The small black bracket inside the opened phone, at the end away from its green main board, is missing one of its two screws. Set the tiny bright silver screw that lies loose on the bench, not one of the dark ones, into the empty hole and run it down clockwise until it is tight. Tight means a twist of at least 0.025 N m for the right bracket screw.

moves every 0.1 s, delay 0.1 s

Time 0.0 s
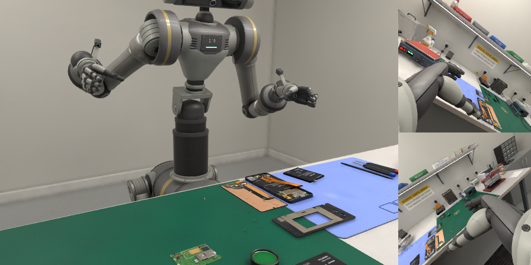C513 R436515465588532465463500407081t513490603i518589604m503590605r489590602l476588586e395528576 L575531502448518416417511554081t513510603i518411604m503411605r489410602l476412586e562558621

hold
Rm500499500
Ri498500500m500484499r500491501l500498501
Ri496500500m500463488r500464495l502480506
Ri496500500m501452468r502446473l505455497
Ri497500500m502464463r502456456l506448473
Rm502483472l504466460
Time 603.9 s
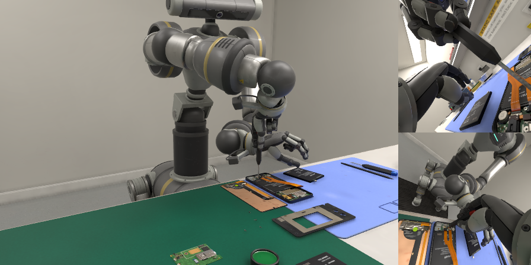C513 R533552435505599511501489599000t513533604i522547606m505546605r492536547l481535543e478493456 L561563441576557469454582534019t513476604i520445605m506445605r492466556l482468550e549561536

R499503501499498498500
R499503501499502499500
R500503500500507500500
R500503499501508500500
hold
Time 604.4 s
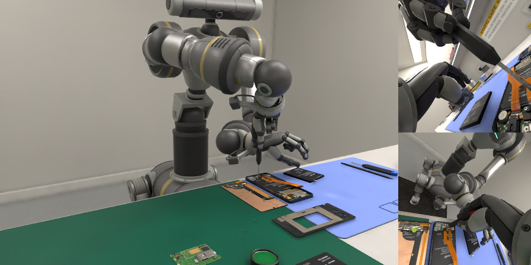C513 R533552435507599510504490599000t513533604i522547606m505546605r492536547l481535543e476493456 L561563441576557469454582534019t513476604i520445605m506445605r492466556l482468550e549561536

R499503500500493500500
R500503500500483500500
R501503500500483500500
R501503500500490501500
R499503500500502500500
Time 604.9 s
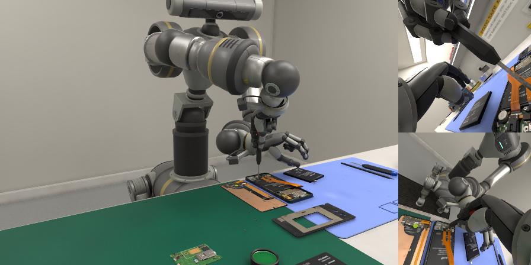C513 R534552435506599511489490599000t514533604i522547606m505545605r492536547l481535543e480494457 L561564441576557469453582534019t513476604i520445605m506445605r492466556l482468550e549561536

R499502500500510500500
R499502499500509500500e491497498
hold
hold
R500503500
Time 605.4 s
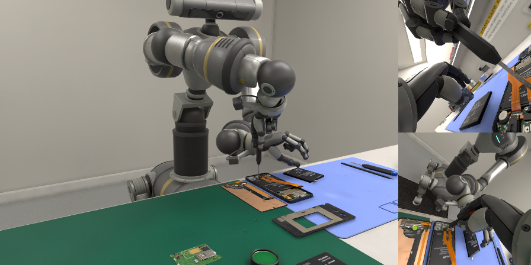C513 R533552435507599510499490599000t513533604i522547606m505546605r492536547l481535543e478493456 L561563441576557469453582534019t513476604i520445605m506445605r492466556l482468550e549561536

hold
hold
R500503500500506500500
R499503500500512500500
R498502500500515499500
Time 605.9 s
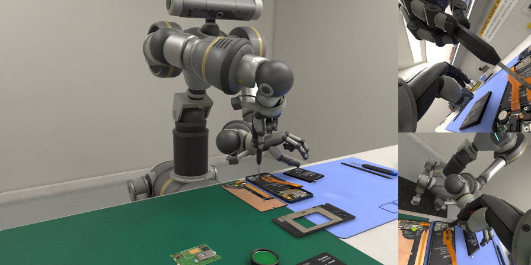C513 R534552435507599510504490599000t513533604i522547606m505546605r492536547l481535543e477493456 L561563441576557469453582534019t513476604i520445605m506445605r492466556l482468550e549561536

R499502500501514499500
R499503500501512500500
R500503500500510500500
R499502500500508500500
Re493505499
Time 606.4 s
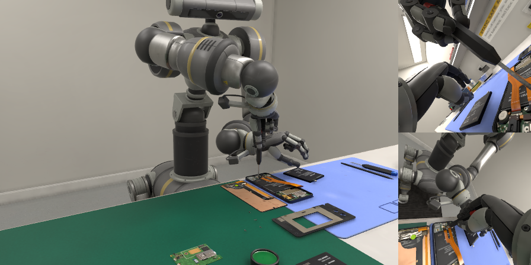C513 R533552435510599508526489596000t513534604i522547606m505546605r492536547l481535543e468493455 L561563441576557469454582534019t513476604i520445605m506445605r492466556l482468550e549561536

R500503499500494500500
R501503499500485500500
R501502500500486500500
R500503500500492500500
R499503500500501500500
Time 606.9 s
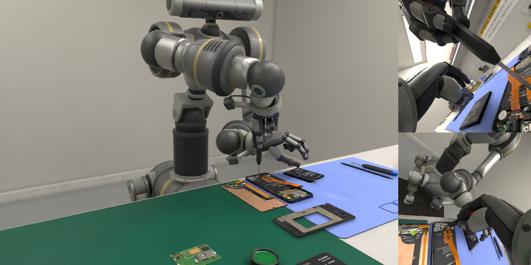C513 R533552435509599510512489599000t513533604i522547606m505546605r492536547l481535543e471495455 L561563441576557469453582534019t513476604i520445605m506445605r492466556l482468550e549561536

R500502500500508500500
R499502500500508500500
hold
hold
hold
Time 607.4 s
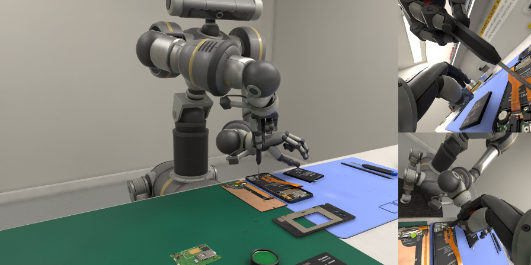C513 R533552435510599509520489597000t513533604i522547606m505546605r492536547l481535543e469495455 L561563441576557469453582534019t513476604i520445605m506445605r492466556l482468550e549561536

R500503499501506501500
R500503499501512501500e490498500
R499503499501514500500
R499502499501514500500
R500503500501512500500
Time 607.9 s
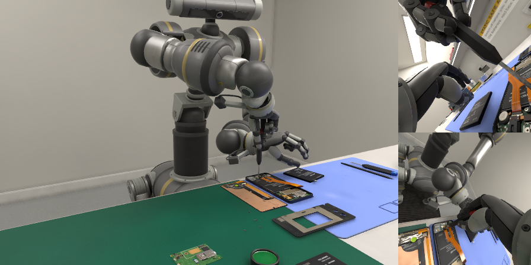C513 R533552435511599508535488593000t513534604i522547606m505546605r492536547l481535543e465494455 L561563441576557469454582534019t513476604i520445605m506445605r492466556l482468550e549561536

R500503500501510500500
R499502500500508500500
R499502500500505500500
R500503500500494500500
R500503500500485500500
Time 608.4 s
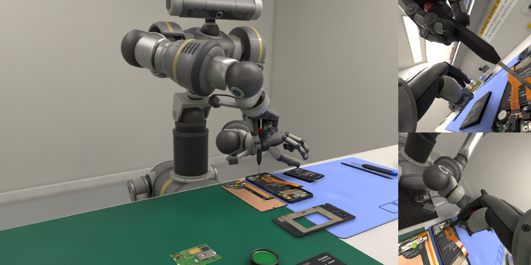C513 R533552435512599508547488587000t513534604i522547606m505546605r492536547l481535543e459494455 L561563441576557469454582534019t513476604i520445605m506445605r492466556l482468550e549561536

R501503500500486501500
R500502499500492501500e512499500
R500502500500501500500
R500502500500508500500
R499502500500508500500
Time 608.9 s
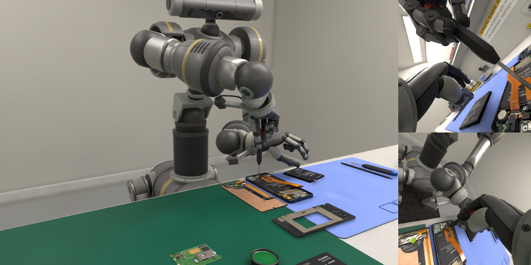C513 R533552435511599509536488593000t513534604i522547606m505546605r492536547l481535543e465495455 L561564441576557469453582534019t513476604i520445605m506445605r492466556l482468550e549561536

hold
hold
R499503500501506500500
R498503500501513500500
R498503499502516499500
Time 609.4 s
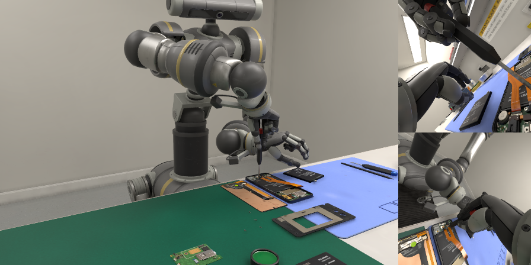C513 R533552435512599508543487589000t513534604i522547606m505546605r492536547l481535543e461495455 L561563441576557469453582534019t513476604i520445605m506445605r492466556l482468550e549561536

R499502499502516499500
R499502500501513500500
R499502501500510500500
R499502500500508500500
hold
